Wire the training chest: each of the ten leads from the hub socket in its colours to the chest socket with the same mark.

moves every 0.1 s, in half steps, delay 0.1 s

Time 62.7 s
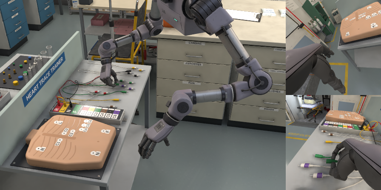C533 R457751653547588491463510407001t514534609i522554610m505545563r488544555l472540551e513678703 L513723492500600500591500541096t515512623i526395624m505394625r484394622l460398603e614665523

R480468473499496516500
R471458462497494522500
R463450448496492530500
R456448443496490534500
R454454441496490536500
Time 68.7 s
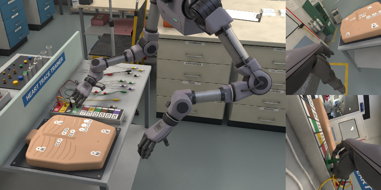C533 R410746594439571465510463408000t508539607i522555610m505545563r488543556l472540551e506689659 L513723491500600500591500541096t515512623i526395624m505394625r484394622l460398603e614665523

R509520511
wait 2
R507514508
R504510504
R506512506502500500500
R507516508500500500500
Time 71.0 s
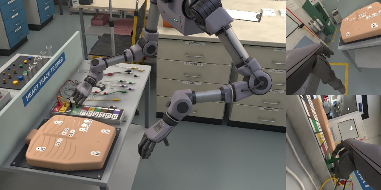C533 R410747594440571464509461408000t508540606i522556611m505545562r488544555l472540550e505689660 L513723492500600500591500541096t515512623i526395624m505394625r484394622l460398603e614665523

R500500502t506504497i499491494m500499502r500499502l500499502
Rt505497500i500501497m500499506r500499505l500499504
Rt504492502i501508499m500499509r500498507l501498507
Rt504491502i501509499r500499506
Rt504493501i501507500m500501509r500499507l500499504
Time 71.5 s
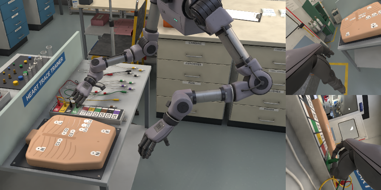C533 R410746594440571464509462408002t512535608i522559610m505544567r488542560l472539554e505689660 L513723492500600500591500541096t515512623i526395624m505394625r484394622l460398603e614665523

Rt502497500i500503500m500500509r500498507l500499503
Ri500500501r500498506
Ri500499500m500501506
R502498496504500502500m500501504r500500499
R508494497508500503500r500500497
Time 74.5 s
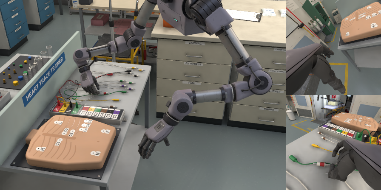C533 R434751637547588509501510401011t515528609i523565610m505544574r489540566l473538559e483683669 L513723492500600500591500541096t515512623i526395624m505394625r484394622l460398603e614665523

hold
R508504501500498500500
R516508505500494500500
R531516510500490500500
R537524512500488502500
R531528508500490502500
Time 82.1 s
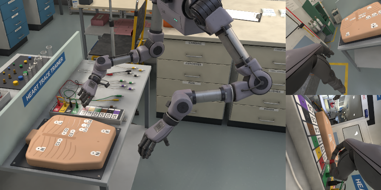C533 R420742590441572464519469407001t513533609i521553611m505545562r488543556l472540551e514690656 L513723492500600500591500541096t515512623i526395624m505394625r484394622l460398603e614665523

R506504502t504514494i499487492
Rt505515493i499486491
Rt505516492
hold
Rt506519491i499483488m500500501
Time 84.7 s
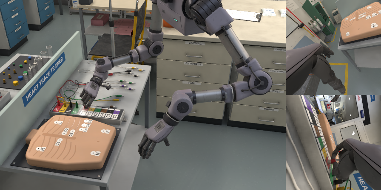C533 R422746591443572459518463409000t509537607i521554611m505545562r488544555l472540550e513690660 L513723492500600500591500541096t515512623i526395624m505394625r484394622l460398603e614665523

Rt505498500i500502498m500499506r500499505l500499505
Rt505494500i501509499m500499508r500498508l500498506
Rt505493501i501510499m500500507
Rt504494501i501509500m500500509r500499507l500499505
R498498498i500503500m500500509r500498505
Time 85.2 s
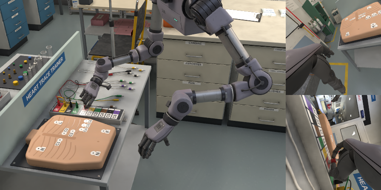C533 R422746592443572460518463409007t514531608i522562609m505544569r488542562l473538556e513690660 L513723492500600500591500541096t515512623i526395624m505394625r484394622l460398603e614665523

Rt500499500r500499503
Rt499501500m500501506r500499500
R502496498504500502500
R506492500508500503500t500500499
R516484501514500507500t500499500
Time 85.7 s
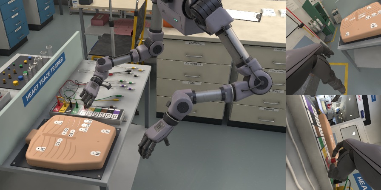C533 R422746592443572460519464408010t515529609i522565609m505543577r489540566l473538559e514690660 L513724492500600500591500541096t515512623i526395624m505394625r484394622l460398603e614665523

R525476510521500509500m500501500
R534474528522502503500m500500497
R539476550520504495500m500499496
R541482571513506485500m500499496
R542488587507508478500
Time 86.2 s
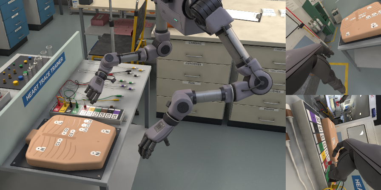C533 R429740598441576473519480404011t515528608i522565609m505544576r489540566l473538559e526690658 L513723492500600500591500541096t515512623i526395624m505394625r484394622l460398603e614665523

R542494595504510474500
R542496597504512472500
R542498593504512472500
R542500595504510472500
R542502595504510472500
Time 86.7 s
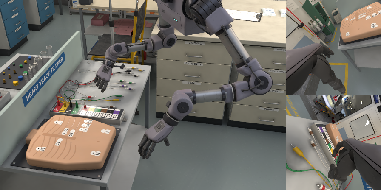C533 R441739623458589482505482402011t515528609i522565609m505543574r489540566l473538559e532686682 L513723492500600500591500540096t515512623i526395624m505394625r484394622l460398603e614664523

R542502595504510472500
R544504597504510472500
R542504595504510472500
R542506597504512472500
R542506595504512472500
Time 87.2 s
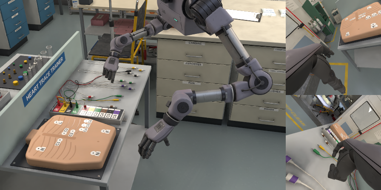C533 R454740648481597488492486401011t515528609i522565609m505543574r489540566l473538559e530670714 L513723492500600500591500540096t515512623i526395624m505394625r484394622l460398603e614664523

R542506597504510472500
R542508597504510470500
R540512596504510472500
R542514593504510472500
R544516595504510472500
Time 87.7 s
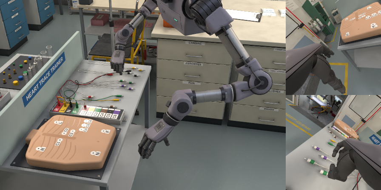C533 R466742674506600492479493402011t515528609i522565609m505543574r489540566l473538559e517643737 L513723492500600500591500541096t515512623i526395624m505394625r484394622l460398603e614665523

R542520593504510472500
R540524592504510472500
R540528588504510474500
R537530580502510476500
R533528568503508480500
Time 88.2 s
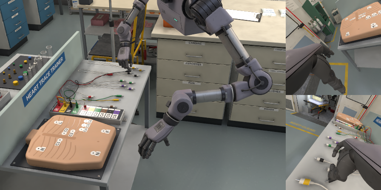C533 R478747698529596494469503405011t515528609i522565609m505543574r489540566l473538559e508632741 L513723492500600500591500541096t515512623i526395624m505394625r484394622l460398603e614665523

R523518545503504486500
R514512529503502490500
R505506514
R502502504500500498500
hold
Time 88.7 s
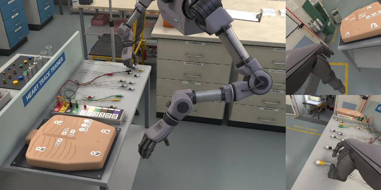C533 R483752710540592494466509406011t515528609i522565609m505543574r489540566l473538559e511637739 L513723492500600500591500541096t515512623i526395624m505394625r484394622l460398603e614665523

hold
R508502497500502502500
R518508497502506506500
R532516496503508510500
R538522496503510514500
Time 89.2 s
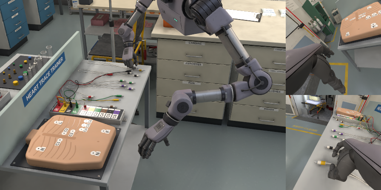C533 R485752709538592494464508407011t515528609i522565609m505543574r489540566l473538559e512637739 L513723492500600500591500541096t515512623i526395624m505394625r484394622l460398603e614665523

R530526496501508510500
R516526499500504506500
R504524500
R502518500
R502510500
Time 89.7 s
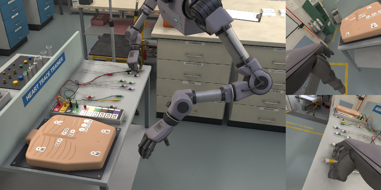C533 R491759709531595493459507409011t515528609i522565609m505543574r489540566l473538559e520640738 L513723492500600500591500541096t515512623i526395624m505394625r484394622l460398603e614665523

R500508500t500501501i500499501
Rt500504501i500496501
hold
Ri500496501
Rt499502501i499496501
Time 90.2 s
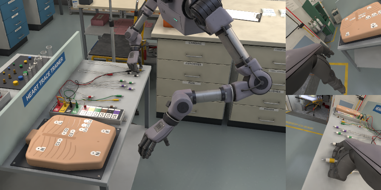C533 R491759708531595492459506409007t516531608i522562608m505543574r489540566l473538559e520641737 L513724492500600500591500541096t515512623i526395624m505394625r484394622l460398603e614665523

hold
R502506500t499502501i500497501
Rt499502501i500497501
Rt499499500i500500501
Rt500502499i500498499m500500499r500500499l500500499
Rt500505498i500495497m500500497r500500497l500500497
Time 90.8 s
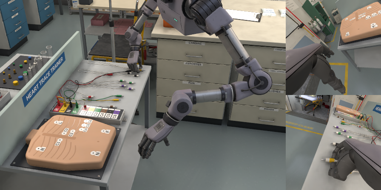C533 R491759708531595493459506409003t516532607i522557608m505543574r489540566l473538559e520641737 L513724492500600500591500541096t515512623i526395624m505394625r484394622l460398603e614665523

Rt500507498
Rt500507498i499494498m500500497r500500497
Rm500500497r500500497l500500498
Rm500500497l500500498
Rm500500497r500500497l500500498
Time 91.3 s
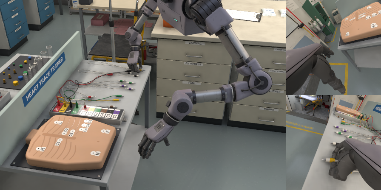C533 R491760708531595493459507409001t516534606i522556607m505544569r489540561l473538556e520642737 L513724492500600500591500541096t515512623i526395624m505394625r484394622l460398603e614665523

Rm500500497r500501497l500501498
Rt501508498i499493497m500500497l500501498
R500494500t501511497i499490496m500500497r500501498l500501498
R500480498t501511496i499490495m500500497r500501498l500501498
R493464486498500504500t502510496i499490495m500501498
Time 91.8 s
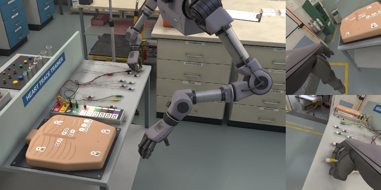C533 R491759708531595493459507409000t515534607i522555608m505544565r488541558l473539552e520641738 L513723492500600500591500541096t515512623i526395624m505394625r484394622l460398603e614665523

R484454469497496508500t502506498i499494498m500501498r500501499l500501499
R470460442495492516500t503505498i500495498m500501499r500501499l500501499
R461472418493490522500t502505498r500501499
R456478405494490526500
R454478403492488529500t502507497i500494496
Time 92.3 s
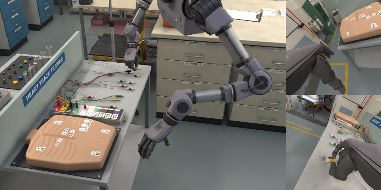C533 R484749695519598491464498407001t515534608i522556609m505545562r488543556l472540551e513631741 L513723492500600500591500541096t515512623i526395624m505394625r484394622l460398603e614665523

R452478403492488529500t502509496i499493495
R452480403492488529500t502510495i499491495
R454482403492490529500t502511495i499491495
R454482403492490529500t503513494i499490494
R452482405494488528500i499489494
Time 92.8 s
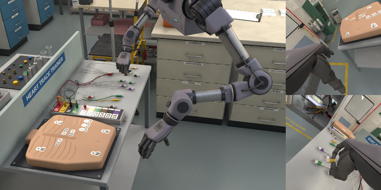C533 R470744669495599485476484404001t515534608i522555609m505545562r488543556l472541551e524644736 L513723492500600500591500541096t515512623i526395624m505394625r484394622l460398603e614665523

R452484407494488530500t503514494
R452484403492488531500t503511495i499490495
R454484405492488529500t503513494i499489493
R452484405492488529500t503511495i499490494
R452484405492488529500t503512494i499488493
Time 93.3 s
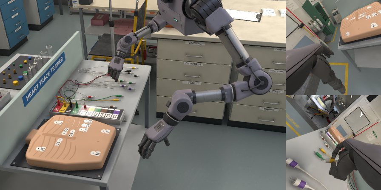C533 R456739644472593477493474404000t515535608i522555609m505545562r488543556l472541551e534666717 L513723492500600500591500541096t515512623i526395624m505394625r484394622l460398603e614665523

R454484405492488529500t504513494
R452484405494488528500t503512494i499489493
R452486405494490528500t503511495i499490495
R450486403492490529500t503509496i499491496
R452488405492488529500t503506497i500494497
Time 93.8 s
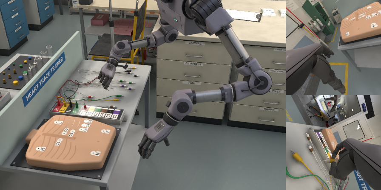C533 R443735618452581468510468406000t515535608i522555609m505545562r488543556l472541551e535683689 L513723492500600500591500541096t515512623i526395624m505394625r484394622l460398603e614665523

R452488405492488529500
R452490405494488526500
R454494409494488526500
R463510426493490522500t502508496i499493496
R475528452495494514500t502510495i499492495
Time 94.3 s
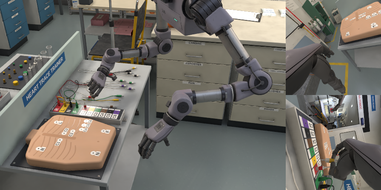C533 R430732593437565456528467410001t516534608i522555609m505545562r488543556l472541551e526690665 L513723492500600500591500541096t515512623i526395624m505394625r484394622l460398603e614665523

R488534477t502511495i499491495
R498528494t502512494i499490494
R500516502t502511495i499491495
Rt502507497i499495497
hold
